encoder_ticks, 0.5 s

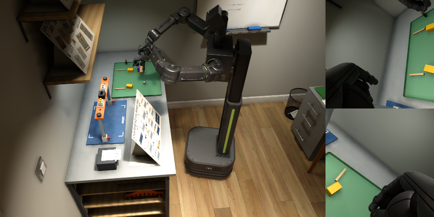R joints 113 33 -116 94 74 -55 64, 614 -116 253, 0 0 -100, 100 10 0, 0, tips 13 37 104, 20 44 105, 4 43 105, -8 35 50, -18 33 46. L joints 108 37 -102 103 64 -63 42, 594 106 297, 20 21 -96, -88 47 -8, 60, tips 13 10 103, 13 -88 104, 5 -37 63, -8 -33 55, -18 -32 50. Torso joints 759. Base. Camera 144 1597 1386, 13 -71 -69, -99 -17 -2
3331,2418,726,3116,2893,1424,2774,0,13,37,104,20,44,105,4,43,105,-8,35,50,-18,33,46,3281,2471,888,3219,2779,1332,2520,60,13,10,103,13,-88,104,5,-37,63,-8,-33,55,-18,-32,50,759,0,0,2048

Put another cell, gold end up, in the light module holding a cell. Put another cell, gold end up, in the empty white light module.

3330,2418,725,3117,2892,1425,2775,0,13,40,103,20,43,105,4,41,105,-8,35,50,-17,33,46,3190,2534,789,3428,2483,1315,2616,27,13,-17,104,13,-71,105,5,-36,63,-8,-33,55,-18,-32,50,760,0,0,2048
